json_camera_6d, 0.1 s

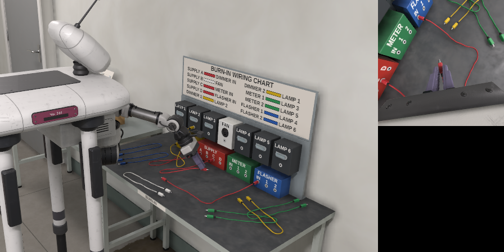R 56 175 1860, 53 83 18, -22 34 -92, 10. Camera 922, 4 -93 -35
{"arm": {"position": [0.056, 0.175, 1.860], "rotation": [0.822, -0.443, -0.359, -0.218, 0.336, -0.916], "gripper": 0.010}}

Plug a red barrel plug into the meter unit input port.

{"arm": {"position": [0.076, 0.172, 1.876], "rotation": [0.838, -0.531, -0.125, 0.085, 0.354, -0.931], "gripper": 0.000}}
